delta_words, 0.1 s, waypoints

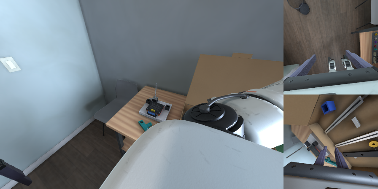R 354 479 444, -55 77 33, 10 46 -88, 34. L -402 398 32, 0 100 0, 50 0 87, 128. Base. Head -60 34. Camera 590, 0 57 82, 100 0 0

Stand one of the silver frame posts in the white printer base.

R right 27 down 11 near 35 tipnear 12 cw 15 tipleft 4 L right 0 B500500500 E501500
